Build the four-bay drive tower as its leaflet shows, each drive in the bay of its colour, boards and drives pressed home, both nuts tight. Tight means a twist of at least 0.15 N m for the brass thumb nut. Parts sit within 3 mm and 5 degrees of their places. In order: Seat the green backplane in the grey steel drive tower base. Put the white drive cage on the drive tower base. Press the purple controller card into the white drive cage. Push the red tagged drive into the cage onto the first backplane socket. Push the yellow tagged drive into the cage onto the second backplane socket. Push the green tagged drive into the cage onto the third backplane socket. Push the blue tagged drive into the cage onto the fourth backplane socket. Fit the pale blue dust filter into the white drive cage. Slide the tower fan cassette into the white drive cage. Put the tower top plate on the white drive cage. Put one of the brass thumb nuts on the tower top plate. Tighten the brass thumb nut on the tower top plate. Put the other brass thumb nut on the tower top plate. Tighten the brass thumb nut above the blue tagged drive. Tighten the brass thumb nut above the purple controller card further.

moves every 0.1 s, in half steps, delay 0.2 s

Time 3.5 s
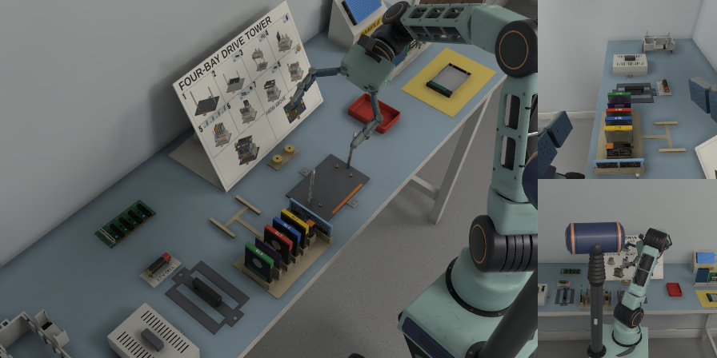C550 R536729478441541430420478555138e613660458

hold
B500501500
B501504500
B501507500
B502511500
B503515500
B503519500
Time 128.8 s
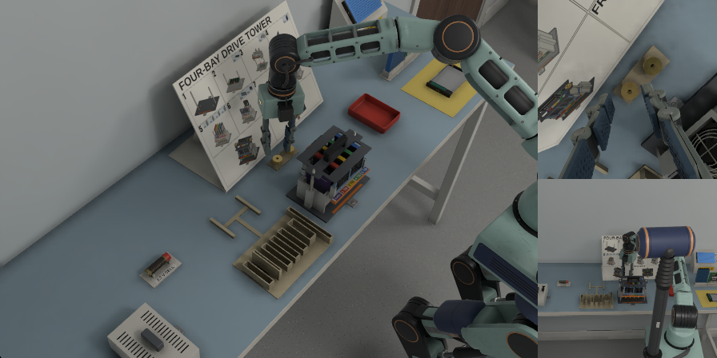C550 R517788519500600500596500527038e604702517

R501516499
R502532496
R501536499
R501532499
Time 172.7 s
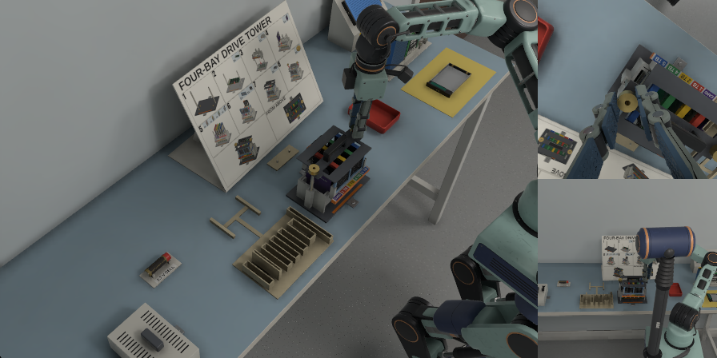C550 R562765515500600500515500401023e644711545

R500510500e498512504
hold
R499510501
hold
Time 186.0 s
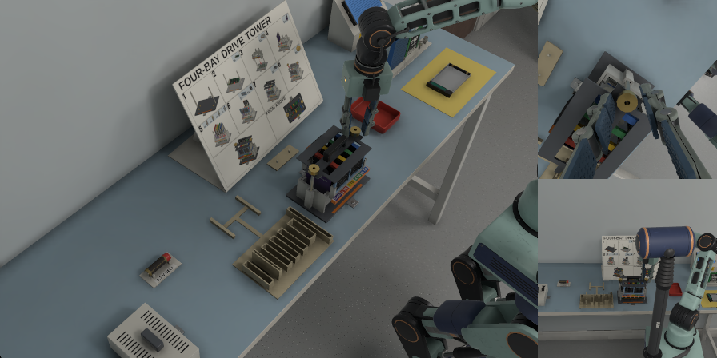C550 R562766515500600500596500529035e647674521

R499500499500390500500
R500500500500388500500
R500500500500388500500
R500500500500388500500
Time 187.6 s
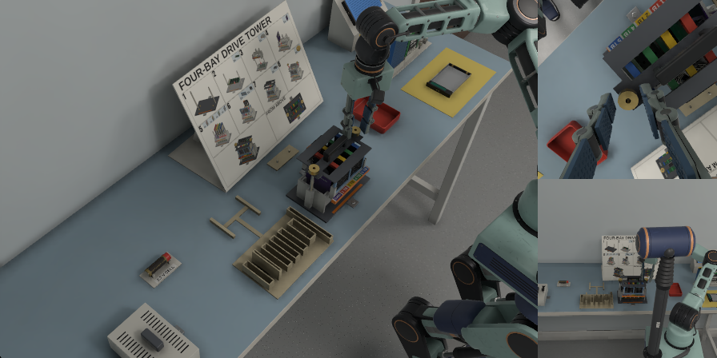C550 R562766515500600499414499449035e645708544

R500498500500386500500
R500500500500396500479
R500500500501436499500
R500500500501478499500
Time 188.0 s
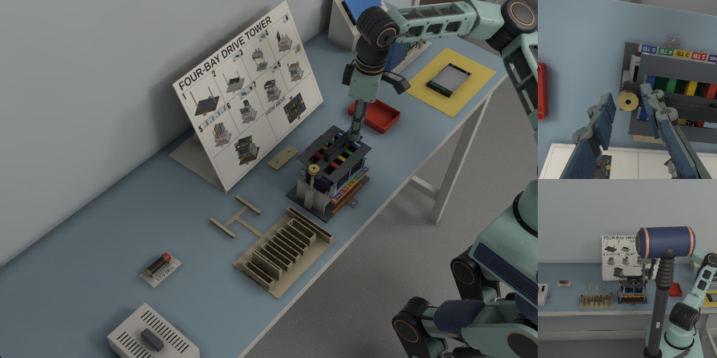C550 R562766515499600499481499402035e643714546

R499500499500496500500
hold
hold
R500500500500508500500
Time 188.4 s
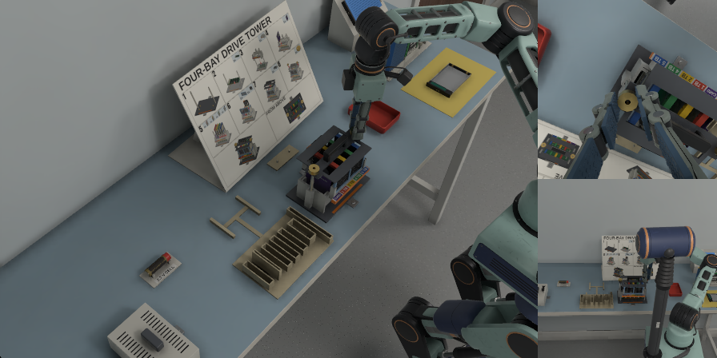C550 R562766515500600500510500401024e642716546

R500500500500550500500
R500500500500594500500e516446485
R500500500500612500500
R499500501500616500500
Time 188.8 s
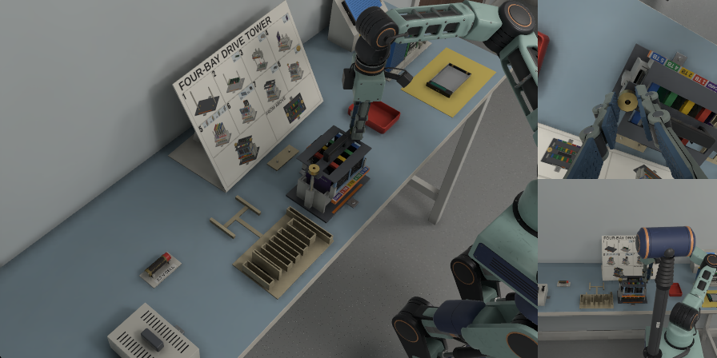C550 R562766515500600500494500400023e643714546

R499500501500616500500
R500500503501616499500e509462483
R500502503501618499500
R500502503501618499500
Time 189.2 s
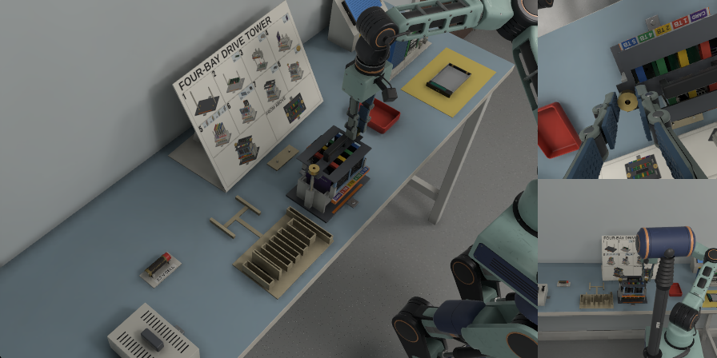C550 R562766515500600499421499439023e646702542

R501502504501616499500
R503502503500614500500e507458475
R503502503501616499500
R503502503501618499500
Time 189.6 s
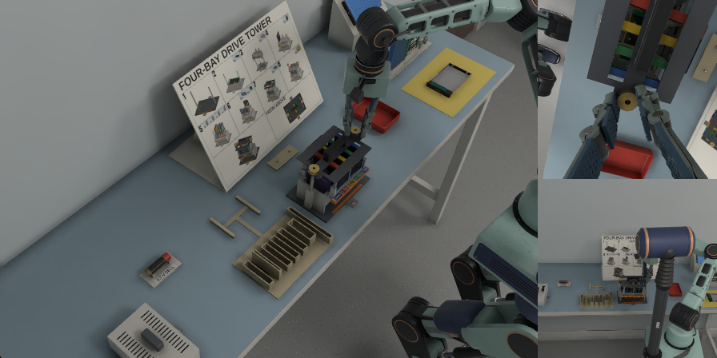C550 R562766515500600499403500522023e647693537

R503502503501618499500e503466473
R503502503500616497500
R504502502500618497500
R504502502501616499500e499458460
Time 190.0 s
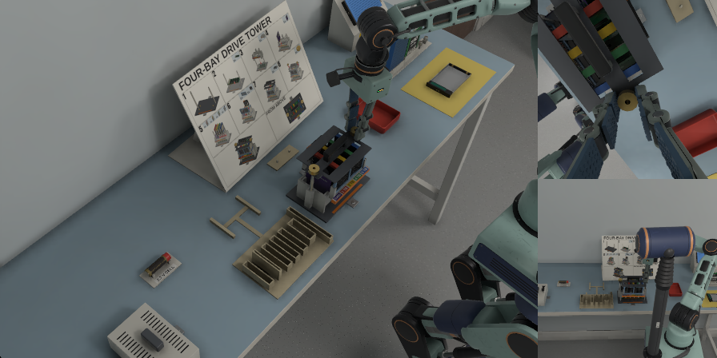C550 R562766515499600500454500589023e648684531

R504502502501614499500
R503502500500616497500
R503502500499618499500
R503502500499614499500
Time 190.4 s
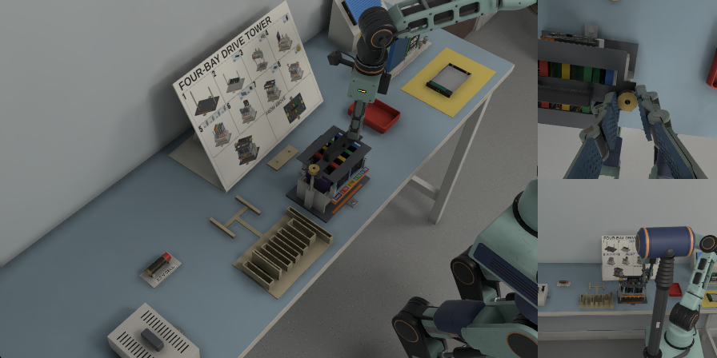C550 R562766515499600500539501592023e648676523

R501502499500614497500
R501502499500616497500
R501502499501616499500e490480463
R501502499500616500500e496492484
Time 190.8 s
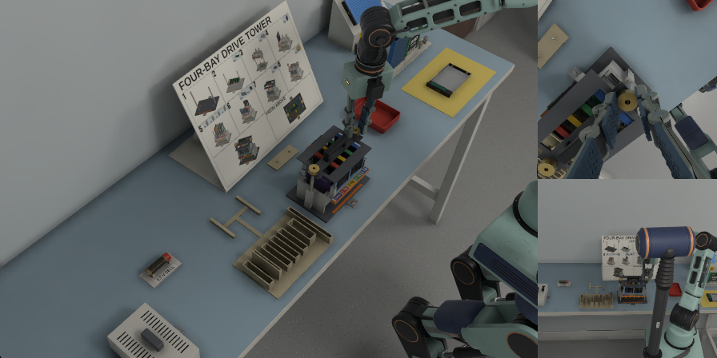C550 R562766515499600499596501528023e646668512

R500502500499618499500e499500499
R499502499499616499500e496498498
R499502499499614499500
R499502499500610500500
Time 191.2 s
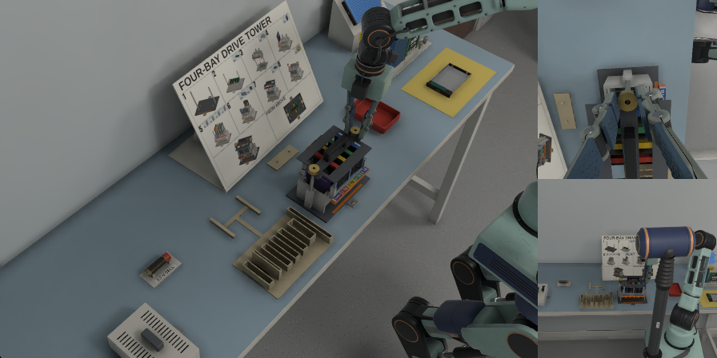C550 R562766515499600500583500444023e645665507

R497500500500566500500
R497500500500524500500
hold
hold
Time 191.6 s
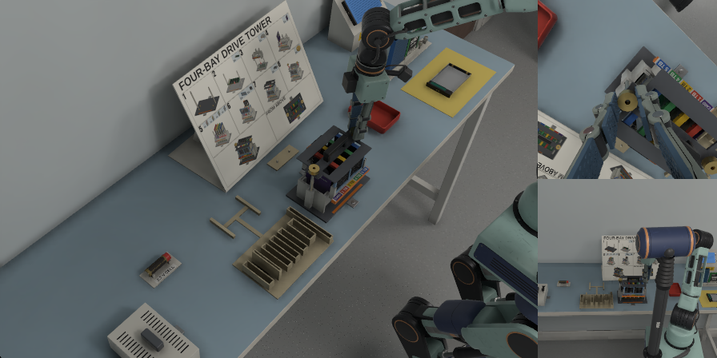C550 R562766515500600500525500403023e643663503

R499500501500498500512
hold
hold
hold
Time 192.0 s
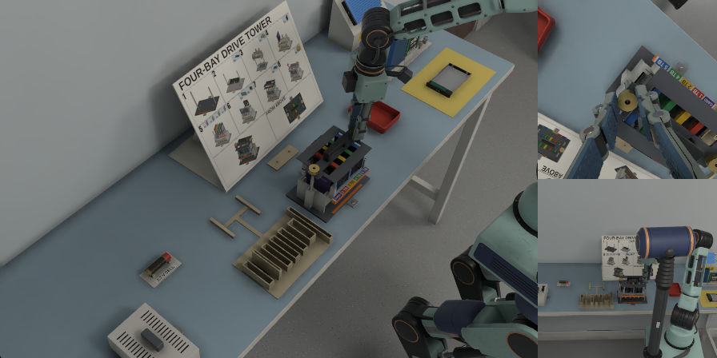C550 R562766515500600500523500403023e643663502

R500500500500492500500
R500500500500452500500e508510520
R500500500500410500500
R500502500500392500500
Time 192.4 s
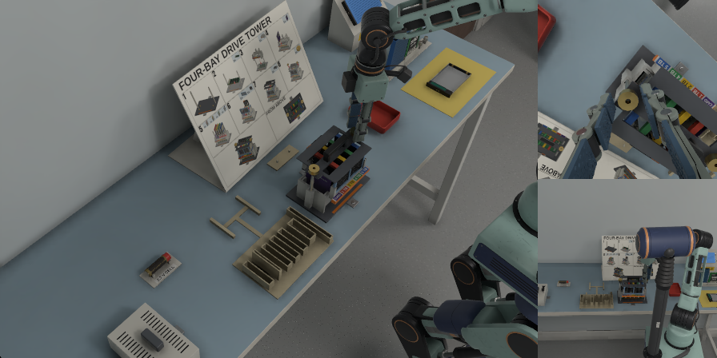C550 R562766515500600500525500403035e643663503

R500502500500390500500
R500500500500388500500e512526546
R500500500500388500500
R500500500500388500500
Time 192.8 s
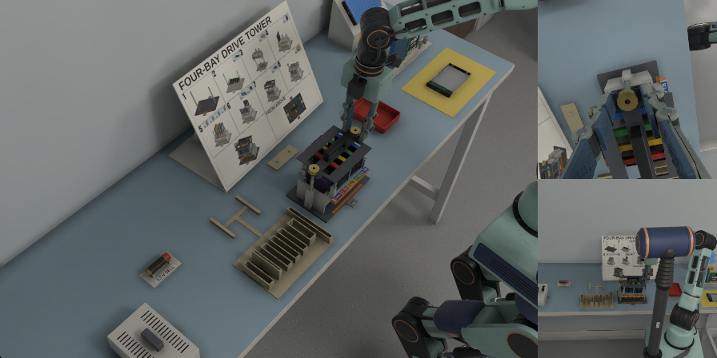C550 R562766515500600500584500446035e645667510

R500500500500388500500
R500500500500390500500e509538546
R500502500500388500500
R500502500500388500500
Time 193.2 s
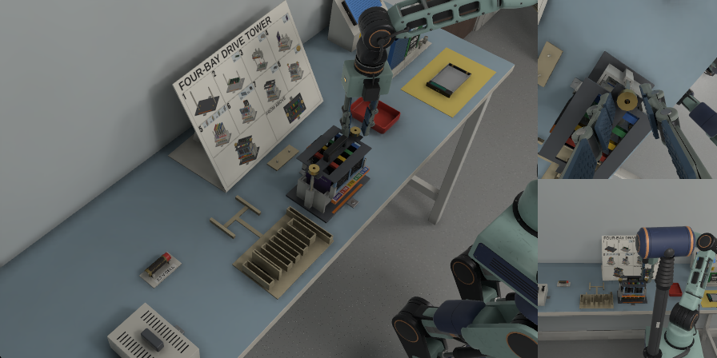C550 R562766515500600500596500527035e647673520

R501500499500388500500
R501500499500388500500e504544540
R500502500500388500500
R499502501500388500500
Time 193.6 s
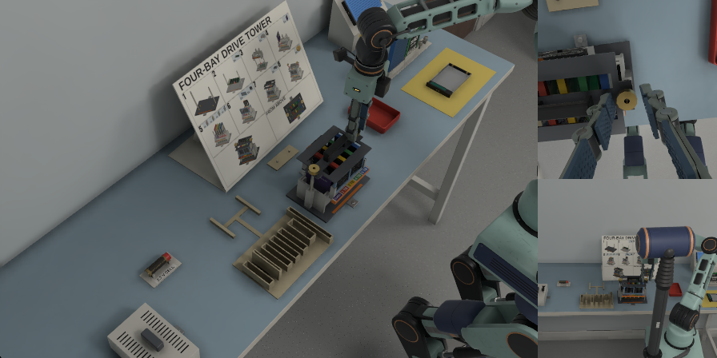C550 R562766515500600500543500590035e648682529

R500500500500388500500
R500500500500386500500e497546530
R500500500500388500500
R500500500500390500500
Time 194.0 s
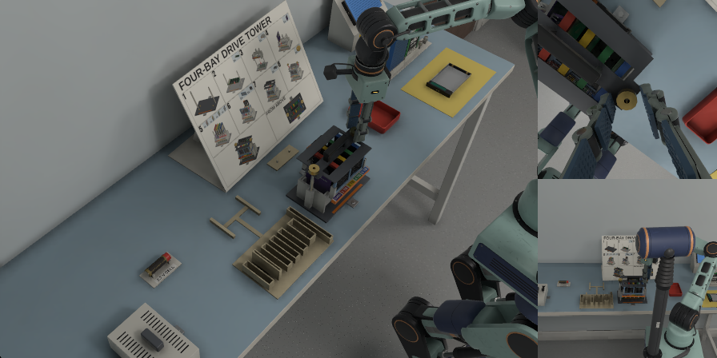C550 R562766515500600500461500592035e648691536

R501500499500386500500e492544521
R501502499500386500500
R499502499500388500500
R499500499500388500500e487540515
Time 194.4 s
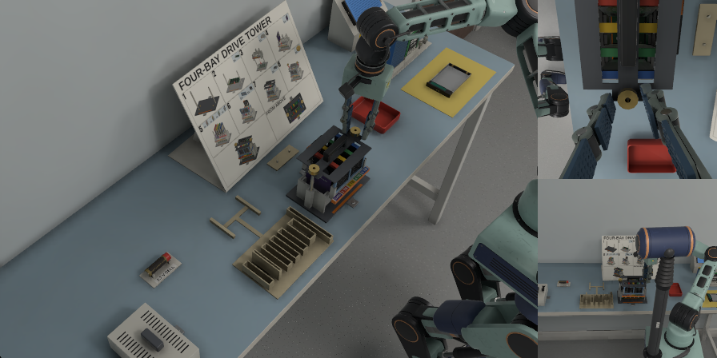C550 R562766515500600500405499532035e647701541

R500500500500386500500
R500500500500386500500
R500500500500388500500e496506501
R500500500500388500500
